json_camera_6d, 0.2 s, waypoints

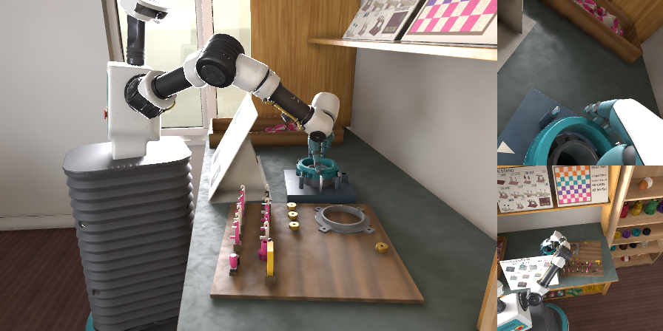R 205 -5 1138, 0 94 35, 15 -34 93, 96, tips 2 -20 118, 22 118 119, 3 111 121, -15 108 119, -29 117 93. Base. Camera 477, -2 -94 -34
{"arm": {"position": [0.205, -0.005, 1.138], "rotation": [-0.989, -0.052, 0.138, 0.148, -0.343, 0.928], "gripper": 0.096, "thumb": [0.002, -0.020, 0.118], "index": [0.022, 0.118, 0.119], "middle": [0.003, 0.111, 0.121], "ring": [-0.015, 0.108, 0.119], "little": [-0.029, 0.117, 0.093]}, "base": [0.000, 0.000, 0.000]}

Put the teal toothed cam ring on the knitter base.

{"arm": {"position": [0.205, 0.004, 1.140], "rotation": [-0.989, -0.040, 0.141, 0.146, -0.347, 0.926], "gripper": 0.096, "thumb": [0.001, 0.002, 0.124], "index": [0.022, 0.118, 0.119], "middle": [0.003, 0.099, 0.122], "ring": [-0.014, 0.097, 0.121], "little": [-0.029, 0.117, 0.092]}, "base": [0.000, 0.000, 0.000]}
